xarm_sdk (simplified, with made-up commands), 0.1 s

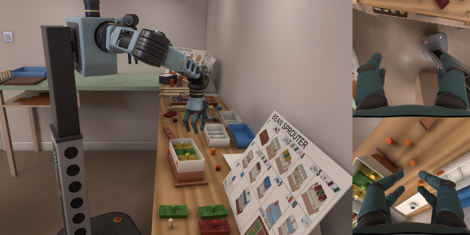R 336 -383 117, -1 0 -100, 89 45 -1, 28, tips 19 -22 131, 19 22 131, -19 22 132, -19 -22 132. L 343 309 302, 0 0 -100, -34 -94 0, 112, tips 19 66 131, 19 -66 131, -19 -66 131, -19 66 131. Base. Camera -278 -1313 543, 46 82 -32, 87 -49 1
right.set_servo_cartesian([336.3, -382.7, 116.9, -179.4, -0.1, 117.0])
right.set_gripper_position(214)
right.move_thumb(18.6, -22.1, 131.0)
right.move_index(18.6, 22.2, 131.2)
right.move_middle(-18.6, 21.6, 131.5)
right.move_ring(-18.6, -22.2, 131.5)
left.set_servo_cartesian([342.9, 309.0, 301.9, -179.7, -0.1, -19.9])
left.set_gripper_position(850)
left.move_thumb(18.6, 66.1, 131.0)
left.move_index(18.6, -66.1, 131.0)
left.move_middle(-18.6, -66.1, 131.0)
left.move_ring(-18.6, 66.1, 131.0)
base.move(0.0, 0.0, 0.0)

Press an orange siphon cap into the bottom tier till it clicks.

right.set_servo_cartesian([342.0, -375.2, 71.4, -179.8, 0.1, 128.5])
right.set_gripper_position(211)
right.move_index(18.6, 21.5, 131.2)
right.move_middle(-18.6, 21.7, 131.5)
right.move_ring(-18.6, -22.3, 131.5)
left.set_servo_cartesian([342.7, 308.9, 302.0, -179.8, -0.1, -19.9])
left.move_index(18.6, -66.2, 131.0)
left.move_middle(-18.6, -66.2, 131.0)
base.move(0.0, -0.1, 0.0)
